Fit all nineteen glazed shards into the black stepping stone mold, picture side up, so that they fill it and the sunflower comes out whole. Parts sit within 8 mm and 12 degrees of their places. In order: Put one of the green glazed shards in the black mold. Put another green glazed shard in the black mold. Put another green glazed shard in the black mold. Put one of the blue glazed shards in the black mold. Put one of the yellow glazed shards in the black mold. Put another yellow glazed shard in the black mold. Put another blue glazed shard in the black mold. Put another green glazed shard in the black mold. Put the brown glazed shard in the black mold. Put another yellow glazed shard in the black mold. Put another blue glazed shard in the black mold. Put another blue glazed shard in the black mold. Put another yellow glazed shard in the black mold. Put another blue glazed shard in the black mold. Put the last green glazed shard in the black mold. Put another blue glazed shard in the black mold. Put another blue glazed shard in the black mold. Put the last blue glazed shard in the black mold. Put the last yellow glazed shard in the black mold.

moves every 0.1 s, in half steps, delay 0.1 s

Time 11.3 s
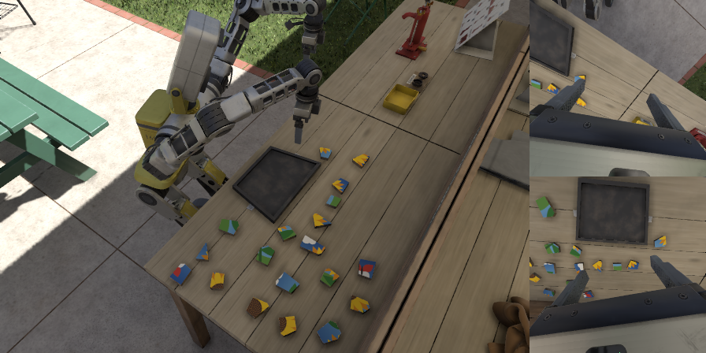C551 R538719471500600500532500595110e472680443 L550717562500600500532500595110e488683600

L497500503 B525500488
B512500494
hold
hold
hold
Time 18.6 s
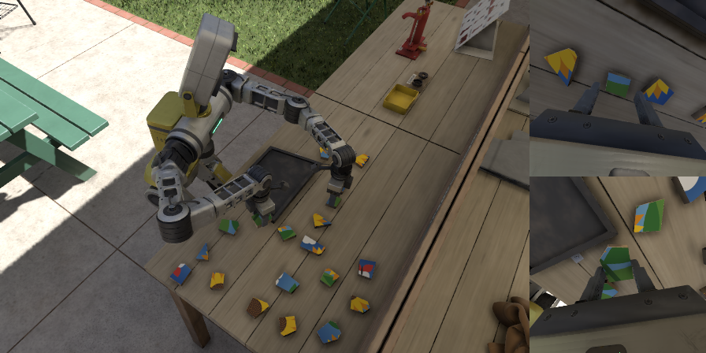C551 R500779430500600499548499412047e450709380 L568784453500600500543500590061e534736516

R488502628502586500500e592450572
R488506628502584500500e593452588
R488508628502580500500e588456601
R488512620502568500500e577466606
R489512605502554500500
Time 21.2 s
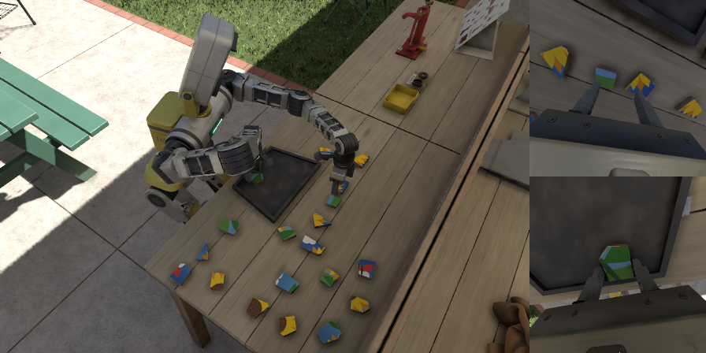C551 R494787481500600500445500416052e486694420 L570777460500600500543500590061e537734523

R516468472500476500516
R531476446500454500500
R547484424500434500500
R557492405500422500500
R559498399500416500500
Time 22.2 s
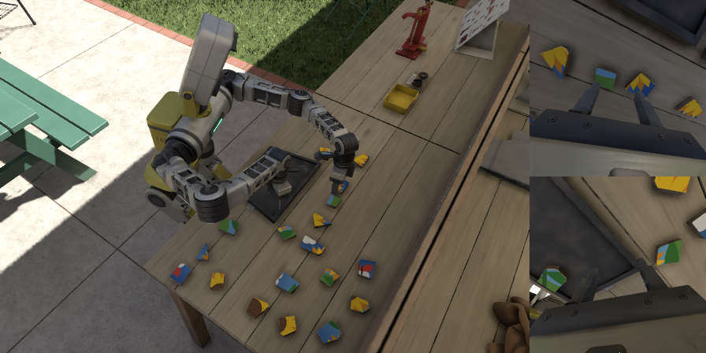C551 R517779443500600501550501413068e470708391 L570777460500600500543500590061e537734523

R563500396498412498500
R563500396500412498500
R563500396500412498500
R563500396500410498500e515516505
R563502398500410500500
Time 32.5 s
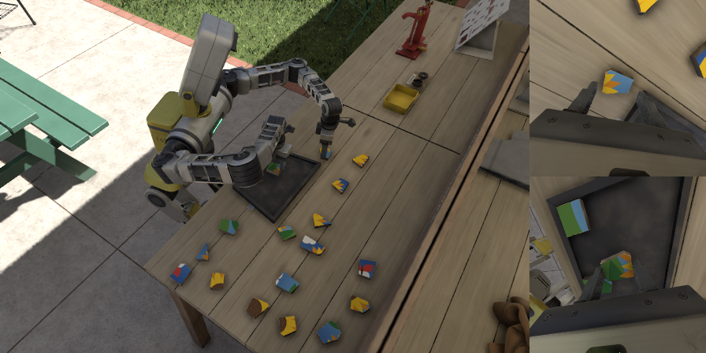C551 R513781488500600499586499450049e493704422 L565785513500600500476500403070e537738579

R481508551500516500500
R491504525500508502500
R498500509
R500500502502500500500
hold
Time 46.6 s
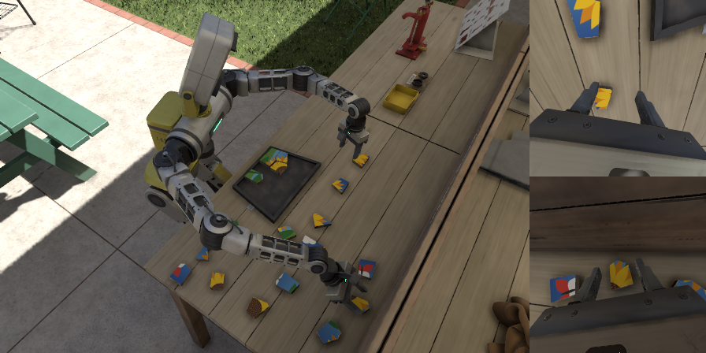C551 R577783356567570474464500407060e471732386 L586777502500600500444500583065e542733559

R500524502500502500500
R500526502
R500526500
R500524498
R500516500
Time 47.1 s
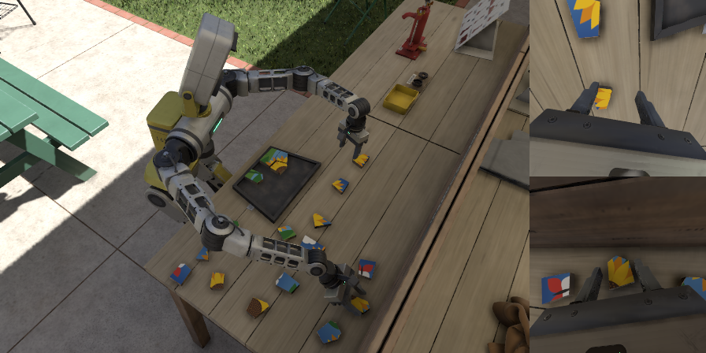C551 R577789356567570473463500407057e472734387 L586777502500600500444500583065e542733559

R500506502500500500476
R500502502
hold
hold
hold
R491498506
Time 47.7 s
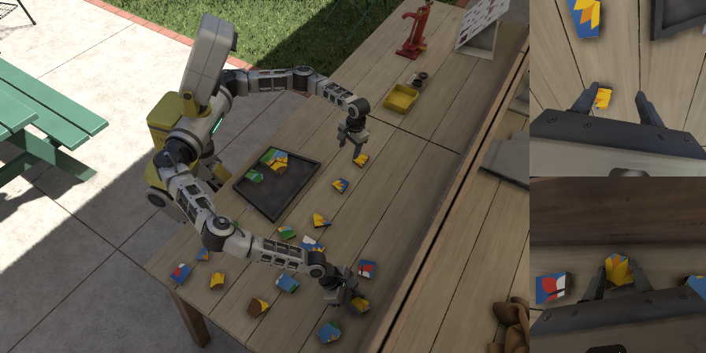C551 R577791356567569473463500407042e472735387 L586777502500600500444500583065e542733559

R481498515
R462498525
R449498538e446472471
R436498545e440470470
R433498548e439482473
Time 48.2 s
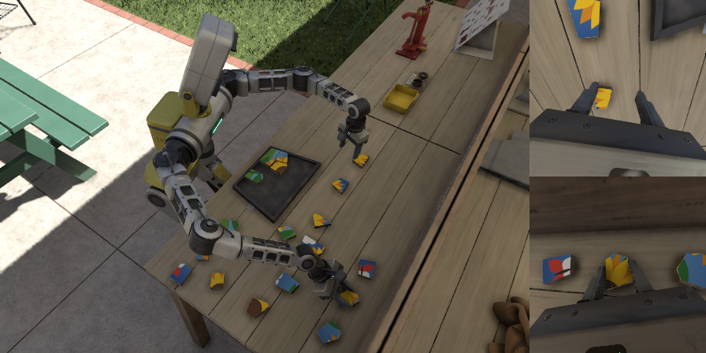C551 R568791363567569473463500407042e465731382 L586777502500600500444500583065e542733559

R437500547
R442502542
R458502530
R473502518500500500511
R490502508
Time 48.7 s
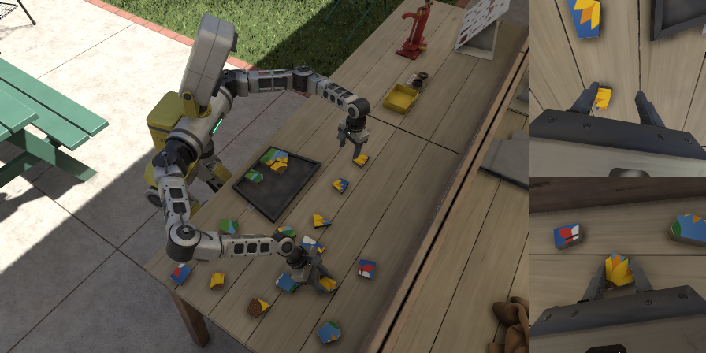C551 R554791373567569473463500407042e450729376 L586777502500600500444500583065e542734558

R497502503
hold
R500498500
R500482500
R500468500502500502500
R500464500503500505500
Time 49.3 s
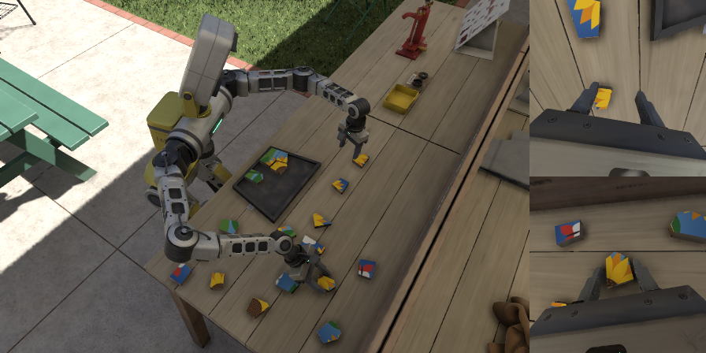C551 R553789374567569473463500407053e449729376 L586777502500600500444500583065e542734558

R502468498505500513506
R502476498510502525500e529468512
R502484500514504536500
R502492500517504541500
R502500500520502545500
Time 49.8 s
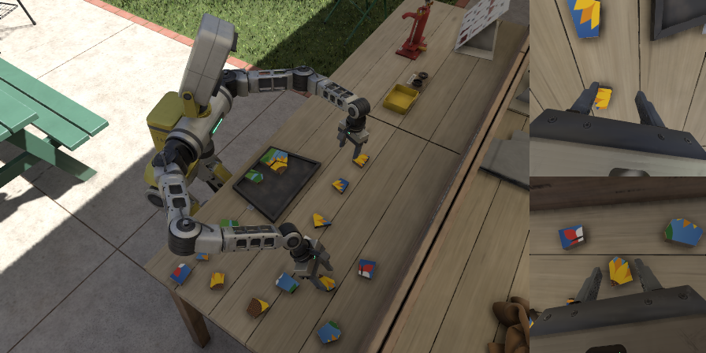C551 R553782373553582477461500408059e454723378 L586777502500600500444500583065e542733559

R502506498521504547500
R502508500520504545500
R500510500517504541500
R500510500516502535500
R502508498512502528500
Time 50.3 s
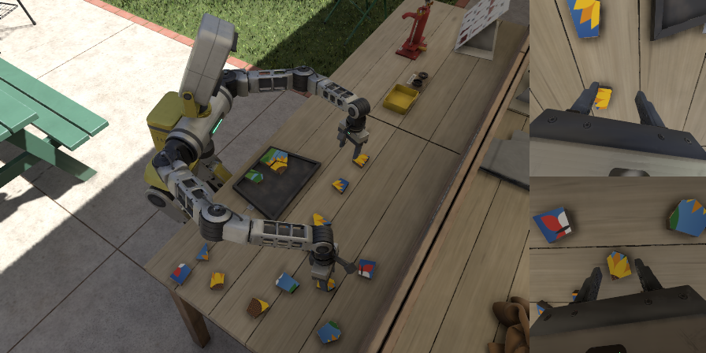C551 R554783373516599493459500409059e474723389 L586777502500600500444500583065e542733559

R502506498508502519500
R500504498504502509500
R498502498501502504500
hold
hold
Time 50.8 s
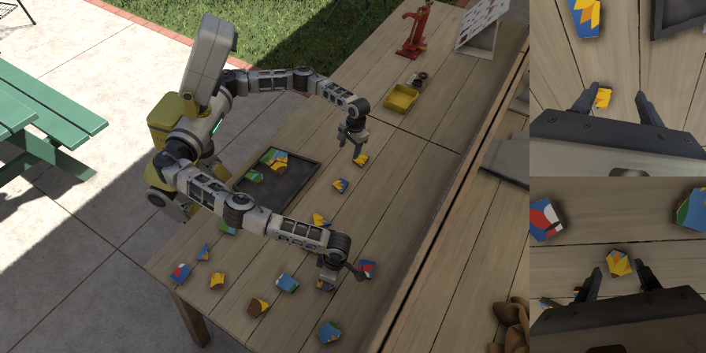C551 R554785374500600500458500409059e487728401 L586777502500600500444500583065e542733559

R502500498500500500497
R501506496500502500500
R503514497500504500500
R503522497
R504524499
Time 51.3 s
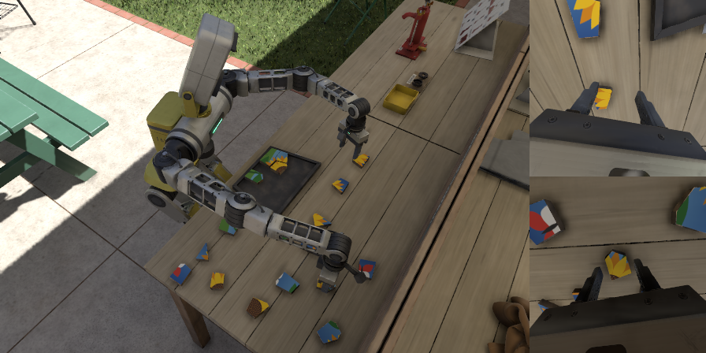C551 R554786373500600500457500410056e488730402 L586777502500600500444500583065e542733559

R502522498
R500518500
R500510500
R500504500500502500477
hold
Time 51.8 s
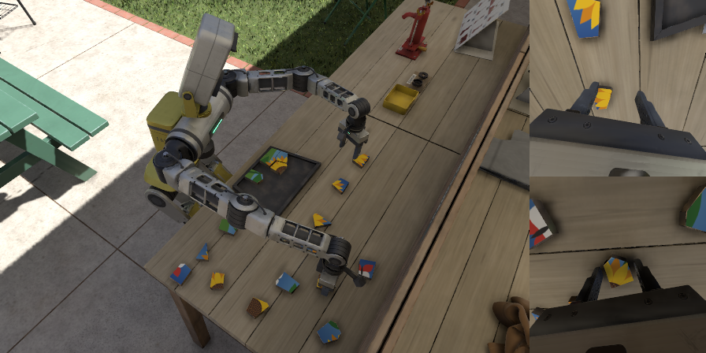C551 R554791373500600500456500410056e489733403 L586777502500600500444500583065e542733559

hold
hold
R500498500
R500482500
R500462500500498500500
R497454507500488498500
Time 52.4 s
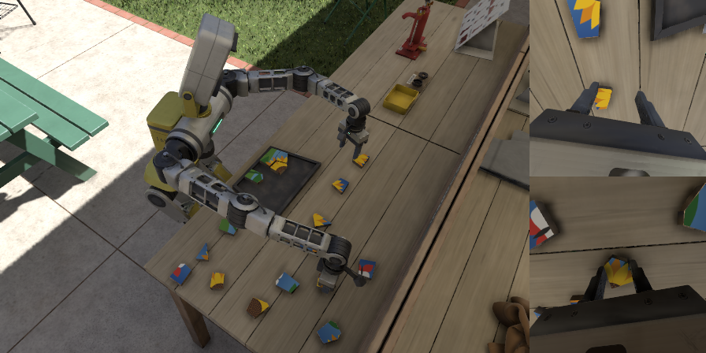C551 R554789373500600500456500410041e489732403 L586777502500600500444500583065e542733559

R493460516500474500500
R486466530500454500500
R481474545500434500500
R475484561500420500500
R471492572500416500500
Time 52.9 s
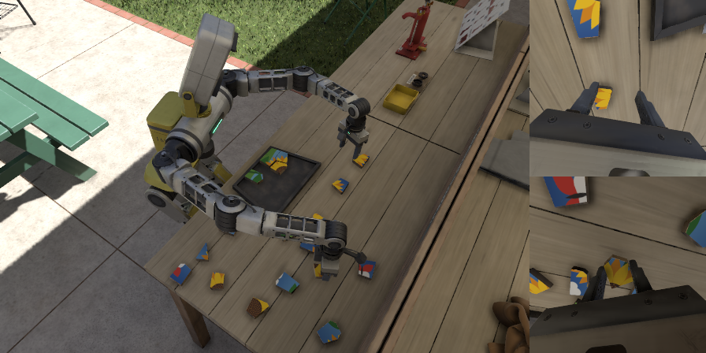C551 R551780380500600499495499400041e481724395 L586777502500600500444500583065e542733558

R468496579500414502500e461482474
R467498581502412502500e471482482
R465500584502412502500
R465502582500414502500
R467500581500414500500
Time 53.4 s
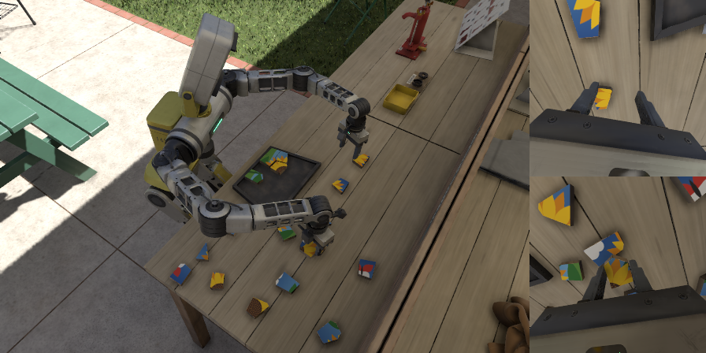C551 R542779402500600500569500427041e472719388 L586777502500600500444500583065e542733559

R467500581500414500500
R466500579500412502500
R466500579500412502500
R467500581500414502500e508494507
R469500581500414500500e510490510
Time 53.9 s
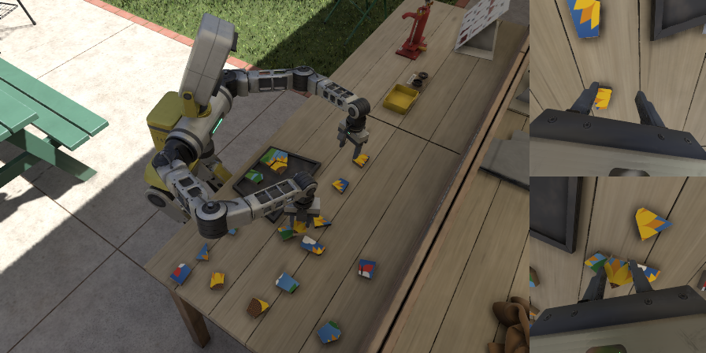C551 R533779423500600500600500500041e470719387 L586777502500600500444500583065e542733559

R469500581500414500500
R466500579502414502500
R466500579500414502500
R466500579500414500500
R467500581500412500500
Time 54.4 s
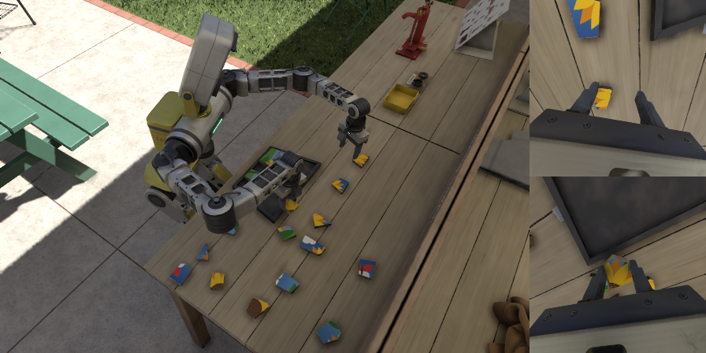C551 R524779444500600500569500572041e475718391 L586777502500600500444500583065e542733559

R467500581500412502500e534496531
R467500581500414502500e534494533
R468500579500414500500e538498541
R468506577500414500500e538504541
R469510574500414500500e538510543
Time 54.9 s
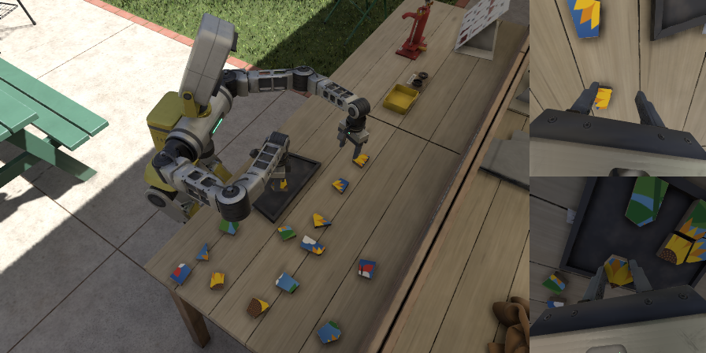C551 R515779466500600499495501600041e484717400 L586777502500600500444500583065e542733558

R473512563502418500500e531508540
R480512549502428500500e526512535
R487512534500448500500e517508523
R492508520500468500500e512508518
R496502509500486500500e506506509
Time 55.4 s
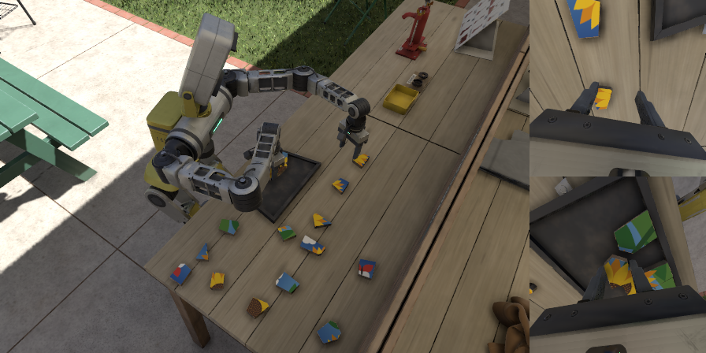C551 R509783479500600500438500578041e492719409 L586777502500600500444500583065e542733559

R498500502e500498500
Re500500502
R500500500500500500500
hold
hold
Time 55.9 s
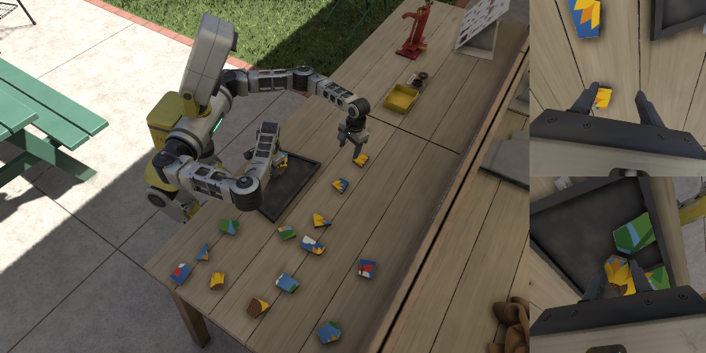C551 R509783480500600500435500576041e492720410 L586777502500600500444500583065e542733559

R498502500
R494506501500498500500
R496516501
R498524502
R497522505
R495514507
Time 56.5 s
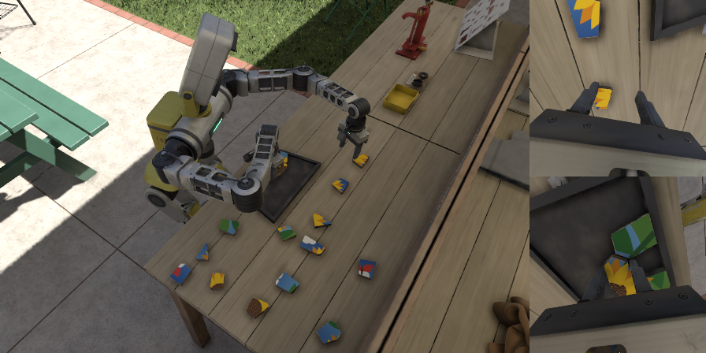C551 R508787481500600500434500575041e493722410 L586777502500600500444500583065e542733559

R497506507
R498504502500500500510
R500502500500500500505
R500498500
R500482500
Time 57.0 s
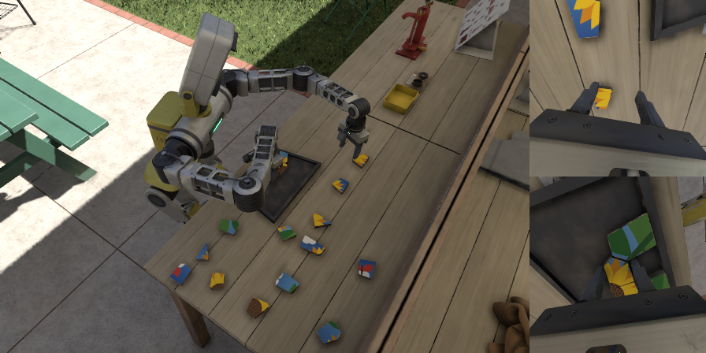C551 R508788482500600500434500575046e494723411 L586777502500600500444500583065e542733559

R502468498500502500500
R504464491500512502500
R505468478499524504539
R513476458497546505500
R519484438495566507500e472484465
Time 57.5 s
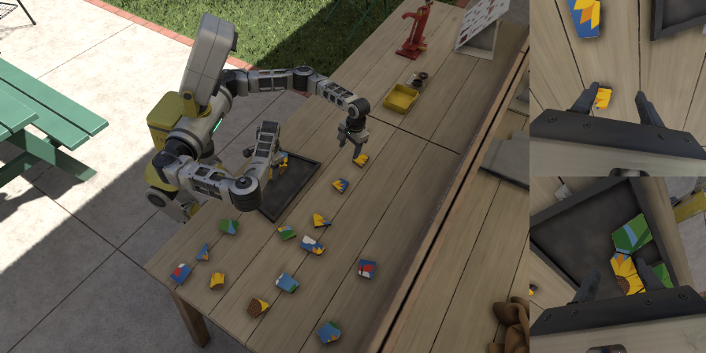C551 R509781478498600500444499583079e492720410 L586777502500600500444500583065e542733559

R525492419496580511500e460488449
R528498404498586511500
R529500393499586513500
R531500391501586512500
R533500392503586512500
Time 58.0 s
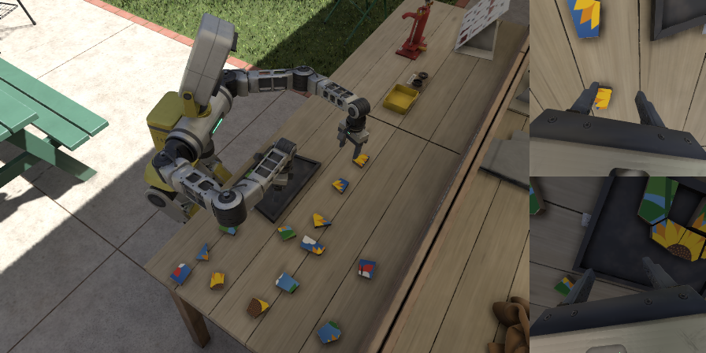C551 R516779454488599502517500599085e481718396 L586777502500600500444500583065e542733559

R533500392504586509500
R531502391506586509500e449506462
R531502391506586509500
R533500390508586507500
R533500392509586504500
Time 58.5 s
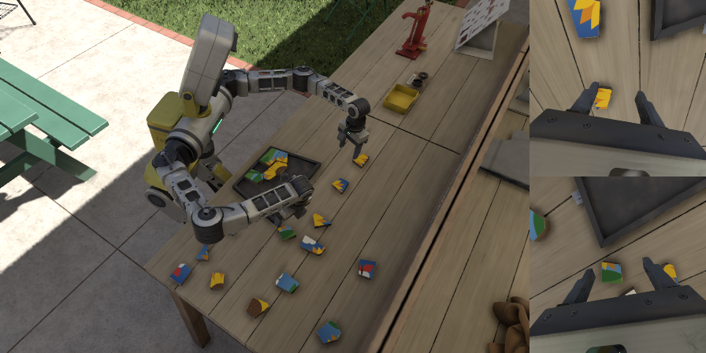C551 R525779425487597519583500556085e468721385 L586777502500600500444500583065e542734559

R531500391511586502500
R531500393511586502500
R533500392510586500500
R533500392510586498500e479502490
R531500391509586496500
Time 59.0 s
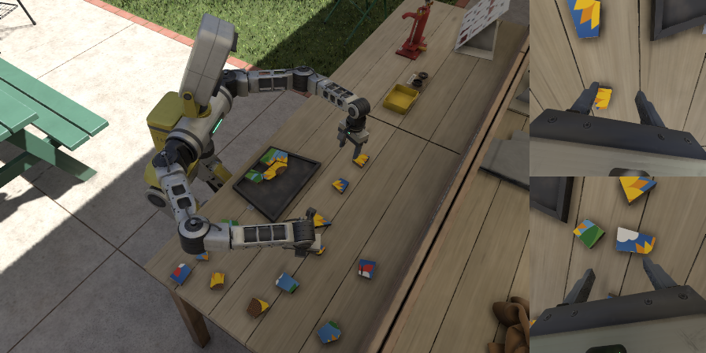C551 R534779396507595532598500478085e459725380 L586777502500600500444500583065e542734559

R533500390509586494500
R533500392508586492500
R533500392506586490500
R533500392504586491500
R531502393504586489500
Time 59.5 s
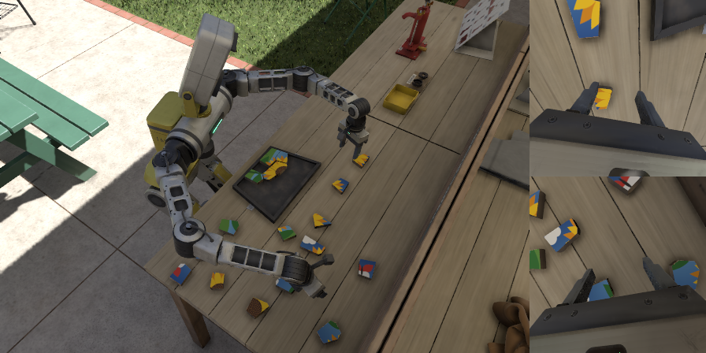C551 R543779367536591522552500415085e455727378 L586777502500600500444500583065e542733559

R532508395502586489500
R531512399499586488500
R528514416497580488500e522498507
R522514434498572490500e525492511
R517510457496552493500
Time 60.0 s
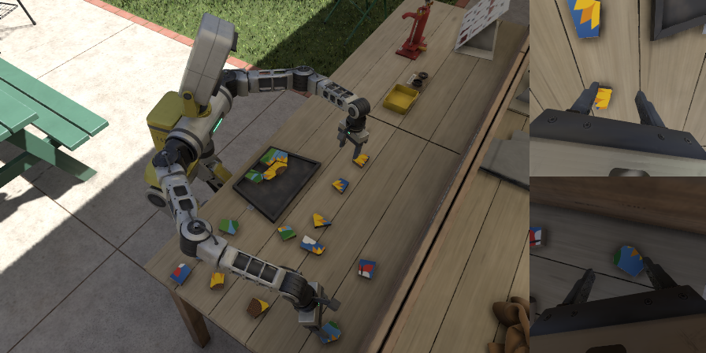C551 R550782341549586489477501403085e458728379 L586777502500600500444500583065e542733559

R510508473497532497500
R506504488498516498500
hold
hold
hold
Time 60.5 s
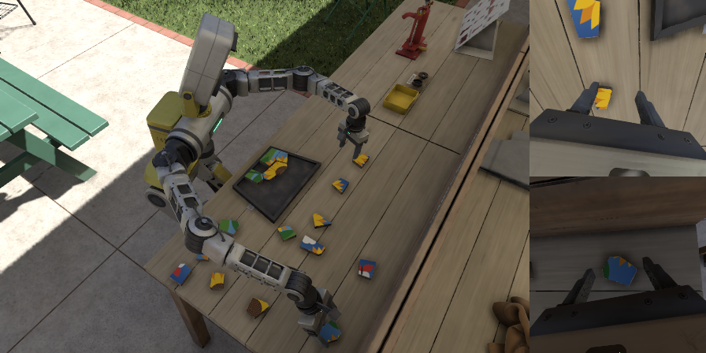C551 R552783336548585477457500410085e462727381 L586777502500600500444500583065e542733559

R500508502500498500497
R500518502
R500526500
R502528500
R500526502
R500520502
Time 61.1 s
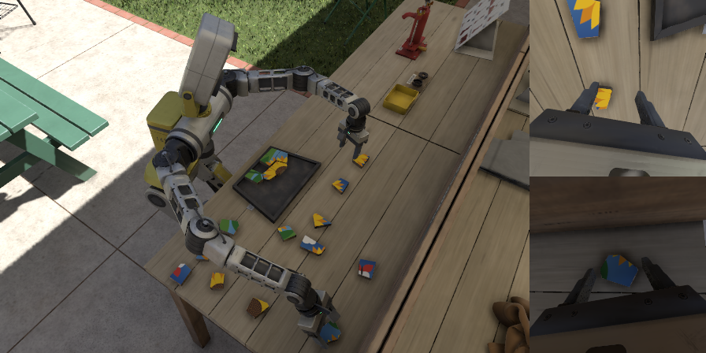C551 R552788336548585477457500409082e463730381 L586777502500600500444500583065e542733559

R500510500
R500504500500500500476
R500502500
hold
hold
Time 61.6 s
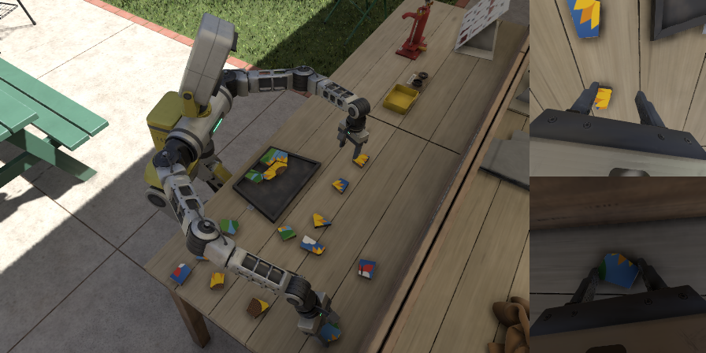C551 R552791336548585477458500409068e463731381 L586777502500600500444500583065e542733559

R500498500
R500480500
R498460502
R495452515500496500500
R489458531500490500500
R479466562500480500500
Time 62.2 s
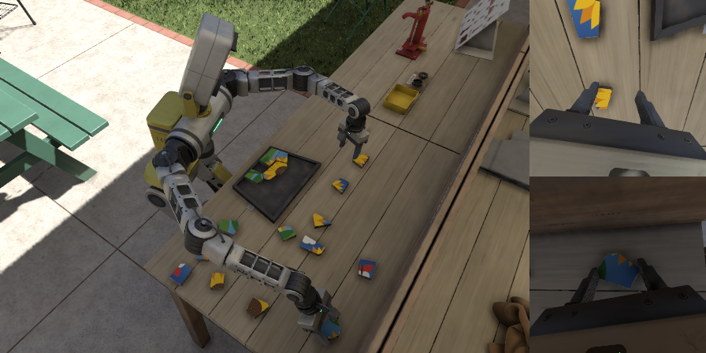C551 R552784337548585478459500409068e461728380 L586777502500600500444500583065e542733559

R471472589500470500500
R465480608502458500500
R461490617502452500500
R458496622500448500500
R458498624500446500500
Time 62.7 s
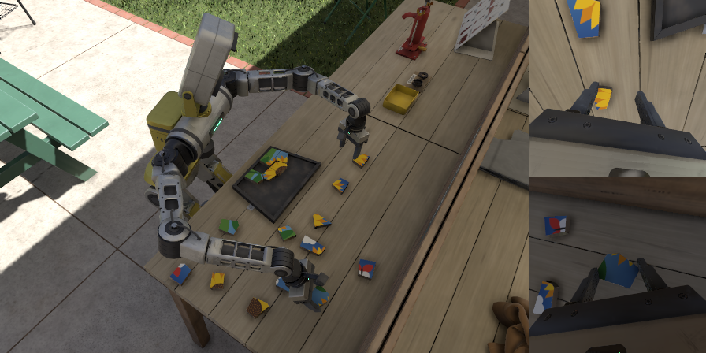C551 R543778364553584495492500400068e440724375 L586777502500600500444500583065e542733559

R460500624502444502500e464502496
R460500624502444502500e473500498
R460500624500444500500e479502499
R458500622500444500500
R460500624502444502500
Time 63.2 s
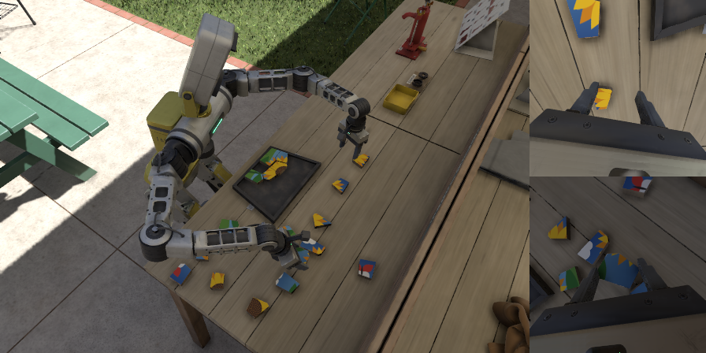C551 R532778393550585519536499407068e434725374 L586777502500600500444500583065e542734559

R460502624502446502500
R460500624500446500500
R460500622500446500500
R460502622500446500500e538484506
R460504622500446500500
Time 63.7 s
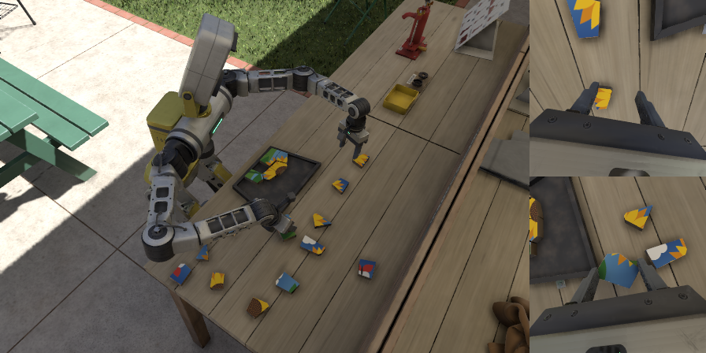C551 R521778426534585540577499436068e437725374 L586777502500600500444500583065e542733559

R460506622500446500500
R459510620502450502500
R461514611502458502500
R466516598500466500500
R477512571500476500500
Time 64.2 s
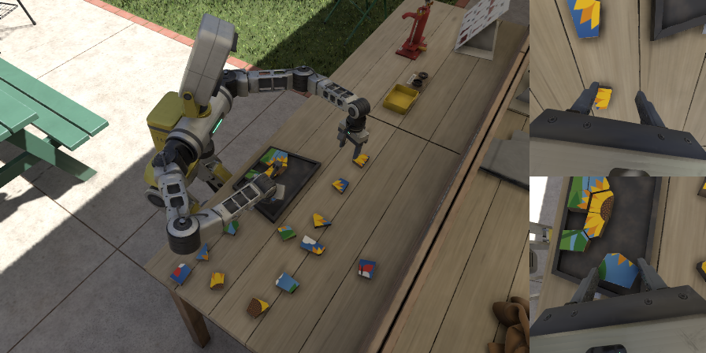C551 R510780458512585552597500478068e454722378 L586777502500600500444500583065e542734558

R487508542502486500500
R494504518
hold
R500500500
hold
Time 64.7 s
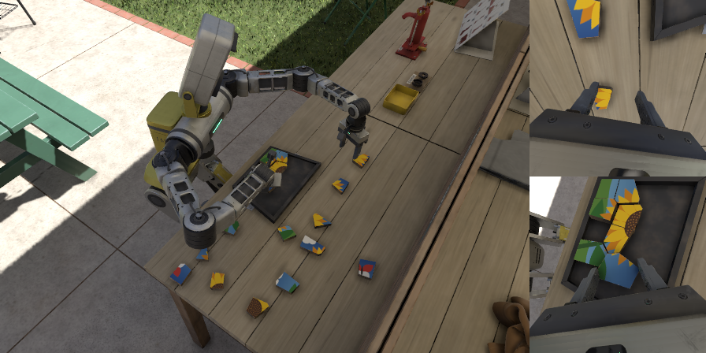C551 R506782468506585553599500489068e462722382 L586777502500600500444500583065e542734558

hold
R500500500500498500500
R498504500
R498516500e505500503
R498524500
R500522502
R499514504
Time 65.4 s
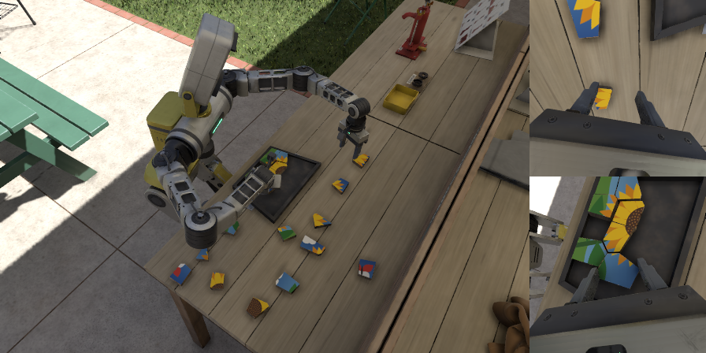C551 R506785469505585553600500490068e463722382 L586777502500600500444500583065e542733559

R500508502
R500504500500500500510
R500502500500500500505
R500498500
R498484500
